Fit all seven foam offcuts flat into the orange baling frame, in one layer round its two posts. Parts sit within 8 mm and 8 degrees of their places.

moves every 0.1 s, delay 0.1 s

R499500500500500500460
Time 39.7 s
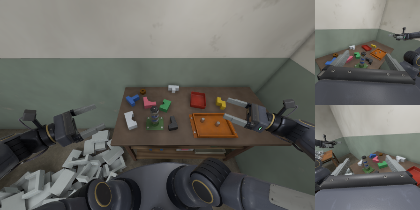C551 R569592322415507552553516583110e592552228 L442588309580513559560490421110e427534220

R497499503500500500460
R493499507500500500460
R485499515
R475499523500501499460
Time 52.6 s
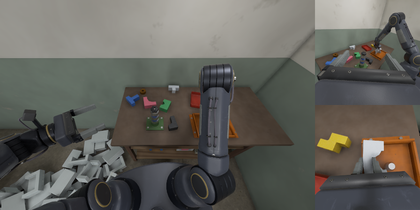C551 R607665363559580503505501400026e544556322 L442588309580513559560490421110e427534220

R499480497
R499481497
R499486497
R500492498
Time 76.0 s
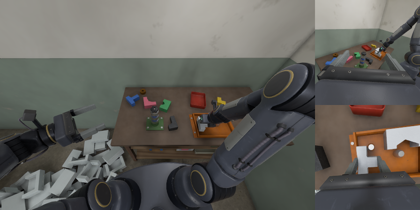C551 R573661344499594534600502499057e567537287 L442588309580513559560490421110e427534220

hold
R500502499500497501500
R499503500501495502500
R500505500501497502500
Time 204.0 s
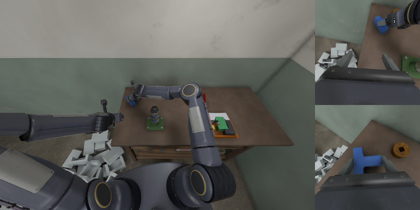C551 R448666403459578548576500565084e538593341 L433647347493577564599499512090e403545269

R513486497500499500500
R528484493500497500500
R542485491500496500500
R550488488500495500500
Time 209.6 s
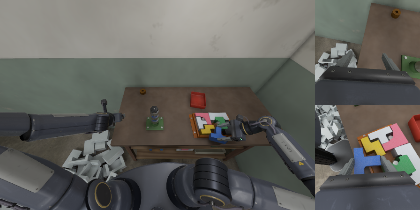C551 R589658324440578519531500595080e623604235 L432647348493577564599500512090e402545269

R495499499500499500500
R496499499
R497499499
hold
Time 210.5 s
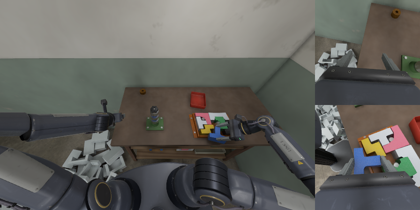C551 R588658324439577518529500596080e624604235 L432647348493577564599500512090e402545269

R500498497502494506500
R500498498501495505500
R501499500501496504500
R501499502500494502500
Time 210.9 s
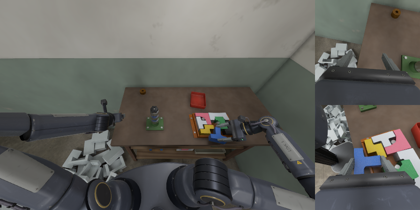C551 R588658323432572515522500598080e624608236 L432647348493577564599500512090e402545269

R502499503500492500500
R501499503500494500500
hold
hold
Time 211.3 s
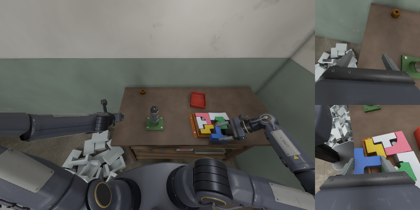C551 R589658324430571509513500599080e625610241 L432647348493577564599500512090e402545269

hold
hold
R502500500500496496500
R505500501500492494500
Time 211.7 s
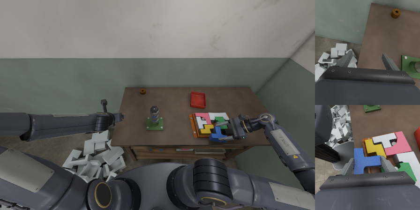C551 R589658324430571509513500599080e626610241 L432647348493577564599500512090e402545269

R505500502500490493500
R505500504500491495500
R503500506500495496500
R501500507500498497500
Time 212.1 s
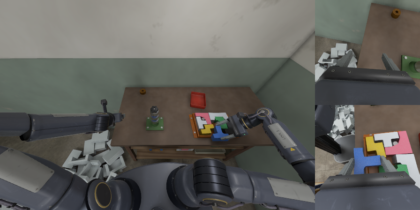C551 R591658326436576500500500600080e627607247 L432647348493577564599500512090e402545269

R499500507
R499499507
R499499504
hold
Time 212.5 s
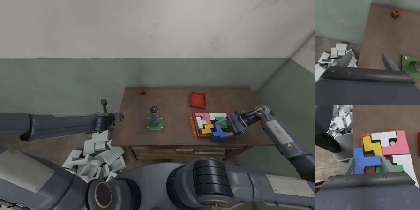C551 R592658329437578499499500600080e627607251 L432647348493577564599500512090e402545269

hold
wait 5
R500499499501502500500
R500498498501504500500
R500498498500505500500
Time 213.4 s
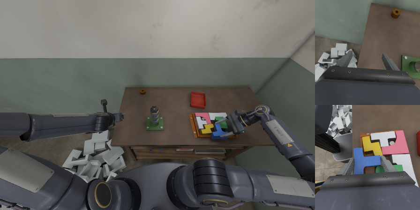C551 R592658329437578501501500600080e627607251 L432647348493577564599500512090e402545269

R500498499500504500500
R500499501
R500499501501501500500
R500499501
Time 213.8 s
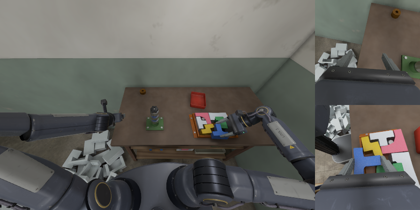C551 R592658329437578503505500600080e627606249 L432647348493577564599500512090e402545269

hold
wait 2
R498500496500499499500
R497500493499498499500
R496500491499497500500
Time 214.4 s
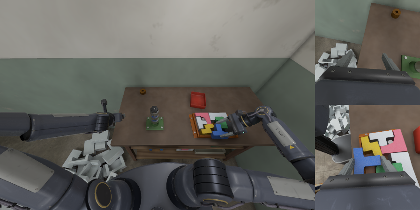C551 R592658329437578504505500600080e627606248 L432647348493577564599500512090e402545269

R496500492
R497500493
R499500495
R502499497500501500500
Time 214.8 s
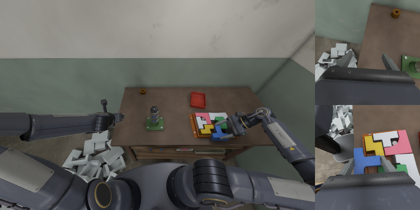C551 R591658326437578501503501600080e626606247 L432647348493577564599500512090e402545269

R503499499500503500500
R503498500500503499500
R502498501500502498500
hold
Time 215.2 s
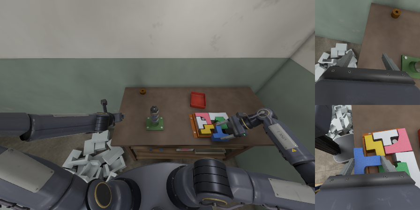C551 R592658325438578503505501600080e626606246 L432647348493577564599500512090e402545269

R500499501500501499500
hold
hold
R501499503501501500500
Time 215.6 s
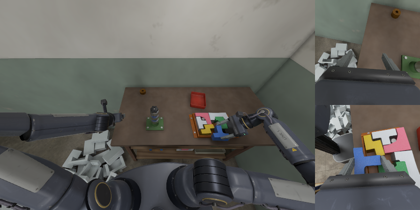C551 R592658326439579503507501600080e626605246 L432647348493577564599500512090e402545269

R501499507501502500500
R501499509
R500499509
R500498506501500501500
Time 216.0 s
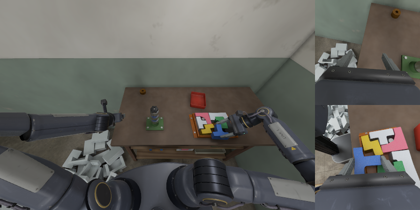C551 R593658328439579505508500600080e627605248 L432647348493577564599500512090e402545269

hold
R498498501501500501500
R497499501
R497499502500499500500
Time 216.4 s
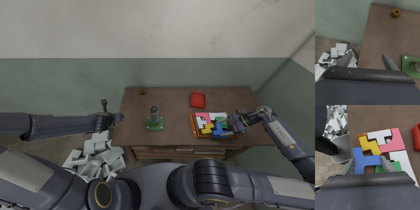C551 R593658330438578505508500600080e627606249 L432647348493577564599500512090e402545269

R499499503500498500500
R499499503
hold
hold
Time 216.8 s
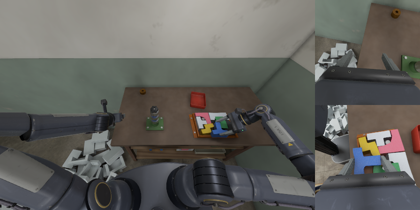C551 R592657331437578504506500600080e627606251 L432647348493577564599500512090e402545269

hold
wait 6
R500499497501494500500
R500498495501489500500
R501499496501490500500
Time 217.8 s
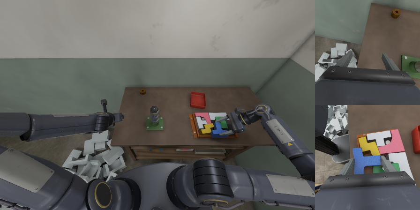C551 R592657331437578502503500600080e627606252 L432647348493577564599500512090e402545269

R502499498500494500500
hold
hold
hold
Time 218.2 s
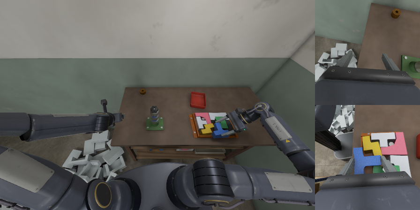C551 R593657330437578496493500600080e627607255 L432647348493577564599500512090e402545269

R501500498
R502500497
hold
hold
hold
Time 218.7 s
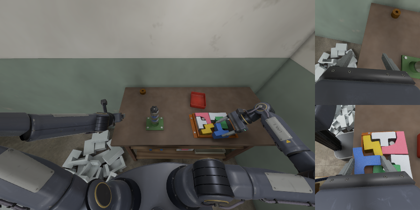C551 R593658330437578496493500600080e627607254 L432647348493577564599500512090e402545269

R500499504500503500500
R501498509500505500500
R501498508
hold
hold
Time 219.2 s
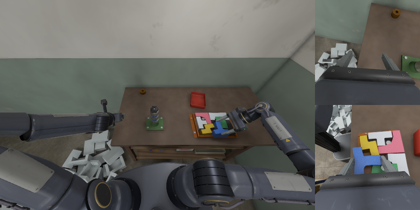C551 R594657332437578498498500600080e627607255 L432647348493577564599500512090e402545269

hold
hold
R498499503
R497499508501500499500
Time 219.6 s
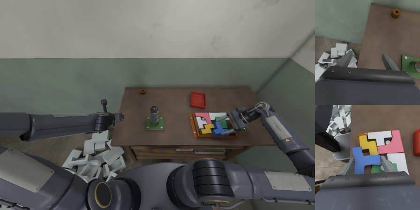C551 R594657332437578498498500600080e627607255 L432647348493577564599500512090e402545269

R497499513
R498499514
R499499510
hold
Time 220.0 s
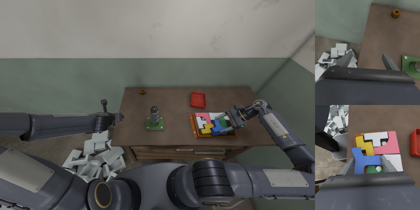C551 R593657337437578498498500600080e628607260 L432647348493577564599500512090e402545269

hold
hold
R501500501
R503501501
R502501501501501501500
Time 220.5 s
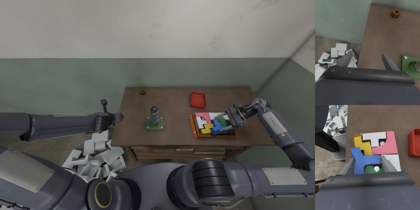C551 R593657338437578498498500600080e628607261 L432647348493577564599500512090e402545269

hold
R500500500
hold
R500500500501500499500
R500502500
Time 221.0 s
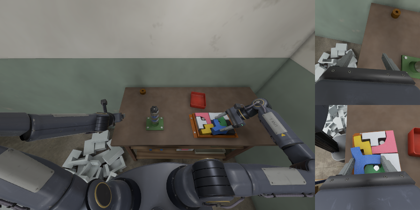C551 R594657338437577499498500600080e628608261 L432647348493577564599500512090e402545269

R500505500502500499500
R499507500
R499507500501500499500
R499505500
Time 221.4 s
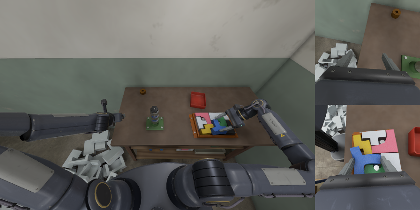C551 R594659338437578499498499600080e628609261 L432647348493577564599500512090e402545269

hold
hold
hold
hold
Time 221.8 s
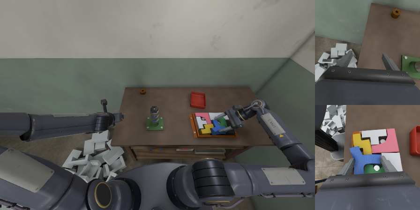C551 R594660338437578499498500600080e628609261 L432647348493577564599500512090e402545269

R499504501503500500500
R499508501506500500500
R499510500508501500500
R499509499508501500500
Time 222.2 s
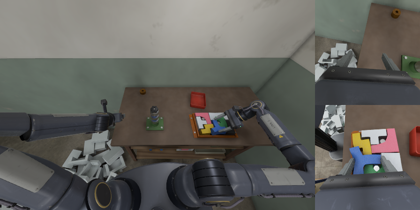C551 R594662339437578501497497600080e628610260 L432647348493577564599500512090e402545269

R499506500506500500500
hold
hold
hold
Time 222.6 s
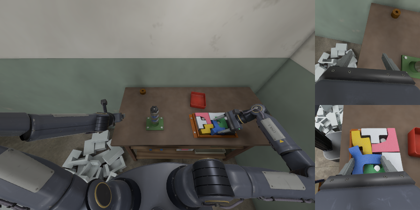C551 R594664338437577506498490599080e628613257 L432647348493577564599500512090e402545269

R499500502505501499510
R499499503509501499524
R499497501511500499500
R498496498510500500525
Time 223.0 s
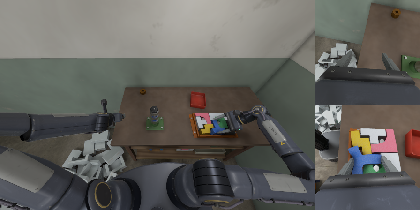C551 R594663339437577512498483599090e628614255 L432647348493577564599500512090e402545269

R498496494508501500500
R498497491506503500500
R494498491505504500500
R489498492503504500500
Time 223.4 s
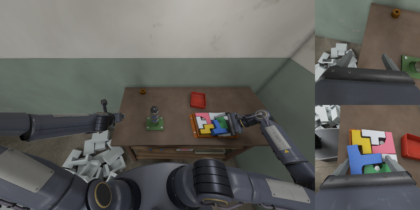C551 R593662336438575521500474596108e627615247 L432647348493577564599500512090e402545269

R483499494502503500500
R480500496501503500500
R483500497
R489500498
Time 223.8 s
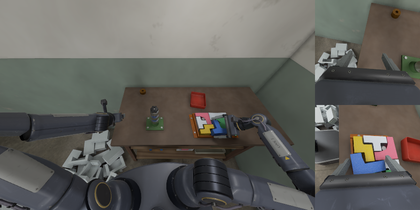C551 R586662335439575526505471596108e626615242 L432647348493577564599500512090e402545269

R494500499
hold
hold
hold
R501493499499501500500
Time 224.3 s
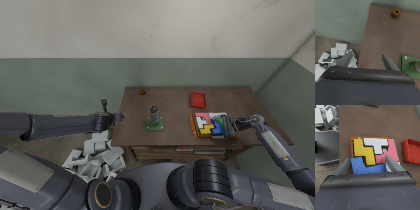C551 R584662334439575526505471596108e626615241 L432647348493577564599500512090e402545269

R502489499
R502490503499501500500
R501495508
R501498511
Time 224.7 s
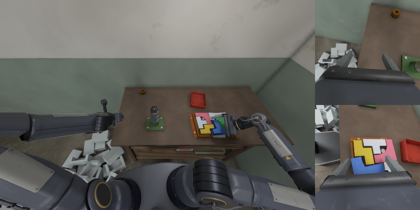C551 R585659335439575525506473596108e626613242 L432647348493577564599500512090e402545269

R501499510
R500499506
hold
hold
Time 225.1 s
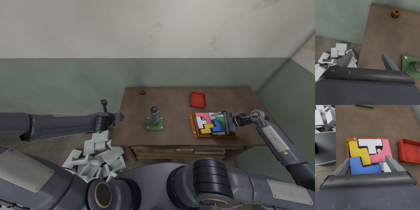C551 R585659339439575525506473596108e627613246 L432647348493577564599500512090e402545269

R502499498504504500492
R504499496507508499478
R504499493507509499500
R502499492506509499470
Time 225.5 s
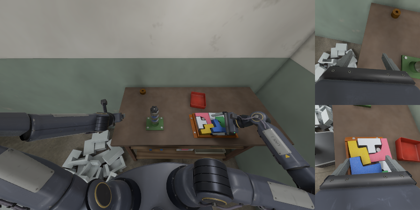C551 R586659338441574532511469594108e626614242 L432647348493577564599500512090e402545269

R501500493504509499500
R501500494503508499500
R501500497502504500500
hold
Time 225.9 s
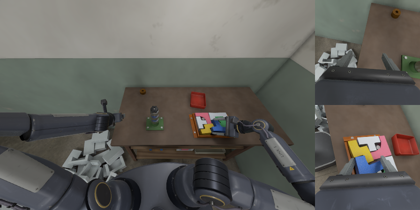C551 R587659336446573543522463590079e623614232 L432647348493577564599500512090e402545269

hold
R499503500498502495497
R498507500496504491500
R498507499495505489500
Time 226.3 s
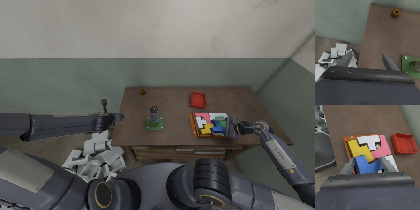C551 R587660335448574544523463590079e623613232 L432647348493577564599500512090e402545269

R499507499495505489494
R499506499496504489500
R500505499496504490500
R500502499497503494500
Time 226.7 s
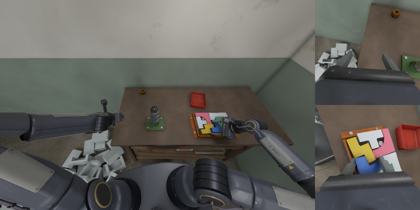C551 R587663335463583541524466591070e623602235 L432647348493577564599500512090e402545269

hold
hold
R500500498498499500507
R500500497496499501515
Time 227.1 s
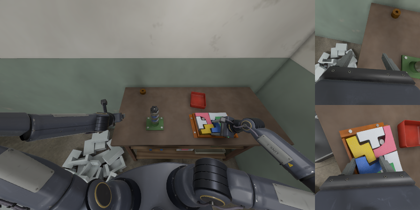C551 R587663335468586539524467591070e623597237 L432647348493577564599500512090e402545269

R500500496495500501500
R500499495495500500506
R500496496494499497500
R500493497493498494497
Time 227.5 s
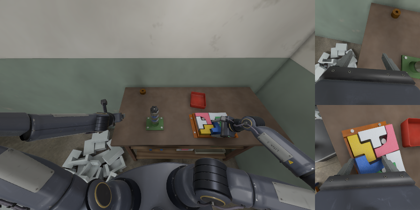C551 R587663334467588534524473593086e623596239 L432647348493577564599500512090e402545269

R502489498491497492500
R505485499490496491490
R510484500489493490500
R513486501489492489470
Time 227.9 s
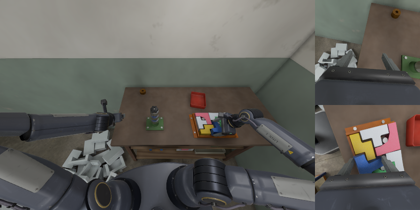C551 R588659333476595521518483597078e622587247 L432647348493577564599500512090e402545269

R512493501490493489500
R508498502491494488468
R505501501493493488500
R503500501495493489500e496492520
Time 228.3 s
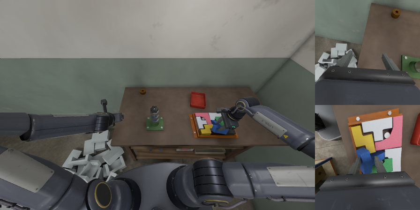C551 R592656334490599505506496600035e620579258 L432647348493577564599500512090e402545269

R501500500498496493500
R500501500500499497500
R501501500
hold
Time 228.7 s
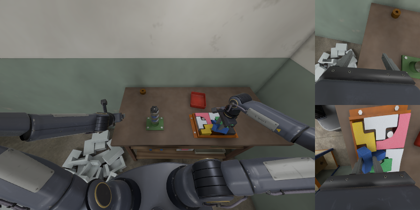C551 R593656334500600499500501600031e619576264 L432647348493577564599500512090e402545269

R500500500502500500510
R499501500506504500500
R499502500511509499500
R498503498513512499500
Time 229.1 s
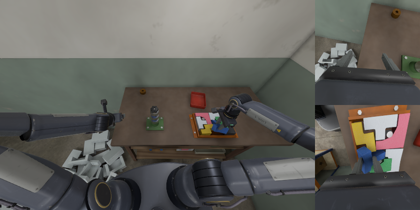C551 R593656334500600502501498600031e619576262 L432647348493577564599500512090e402545269

R498503497513513498500
R498503496513513498500
R497504495513512498500
R497505496513510497500e496496484
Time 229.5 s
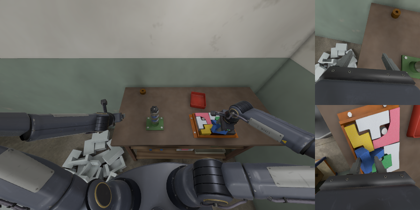C551 R592657333504598519519481596041e617573254 L432647348493577564599500512090e402545269

R497505496512508497500
hold
R499501499
R499500500501500500500
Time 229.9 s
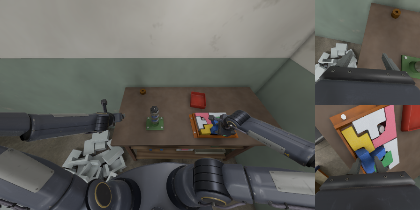C551 R591659332510594532528466590041e616571249 L432647348493577564599500512090e402545269

hold
hold
R501501498500500499497
R502502496
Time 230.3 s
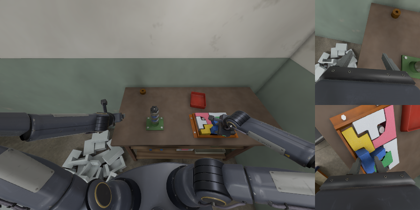C551 R591659332510594533528466589041e616571248 L432647348493577564599500512090e402545269

R501505495502499499500
R500508497504497499496
R499506498
R500503499501499500500
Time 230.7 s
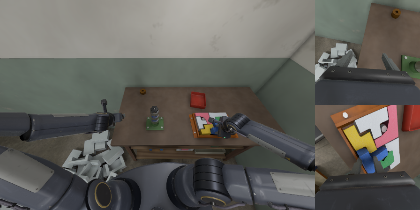C551 R591661330511593535526463589035e616572247 L432647348493577564599500512090e402545269

hold
hold
hold
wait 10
R501500497495498501500
